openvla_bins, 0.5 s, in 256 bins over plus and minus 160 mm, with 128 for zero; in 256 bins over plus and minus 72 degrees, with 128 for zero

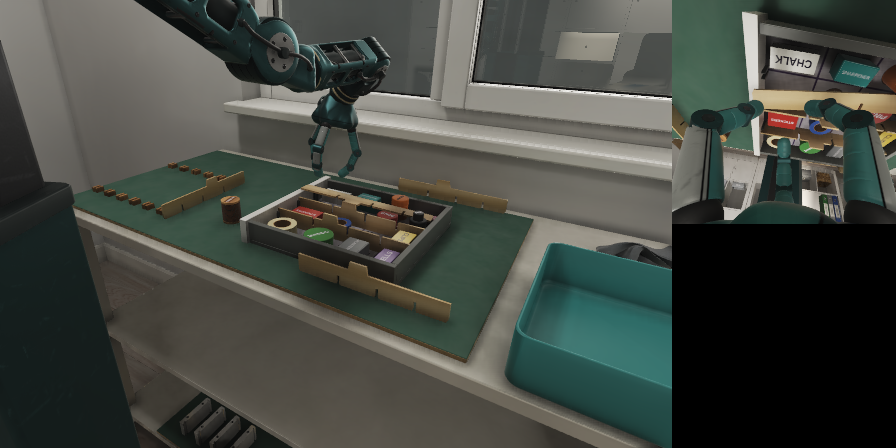R -22 -123 929, -19 94 28, 60 34 -72, 57, tips 0 -36 153, 31 18 152, -32 19 152. Base. Camera 407, 1 -90 -43

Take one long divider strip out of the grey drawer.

137 128 128 127 130 127 98 128 128 128 128 128 128 128 128 128 128 128 128
